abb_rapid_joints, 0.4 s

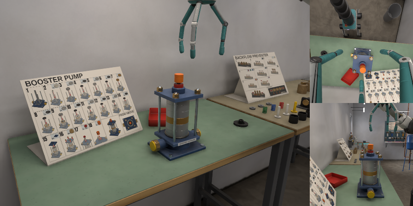R joints 128 -1 -84 92 124 -93 36, 409 202 367, 0 0 -100, 50 87 0, 137, tips 0 -74 200, 65 38 200, -65 38 200. Torso joints 317. Camera -149 811 458, 75 -58 -31, -61 -79 1
MoveAbsJ [127.8,-1.5,-83.9,92.4,124.4,-92.9,36.4], vmax, fine, tool0;
g_MoveTo 136.6;
Set_thumb [0.0,-74.4,199.8];
Set_index [64.7,37.7,199.8];
Set_middle [-64.7,37.7,199.8];
Set_torso [316.5];

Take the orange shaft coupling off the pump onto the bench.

MoveAbsJ [131.6,-2.8,-92.2,88.8,128.0,-87.4,68.5], vmax, fine, tool0;
g_MoveTo 104.8;
Set_thumb [0.0,-56.5,199.8];
Set_index [49.6,28.7,199.8];
Set_middle [-49.6,28.7,199.8];
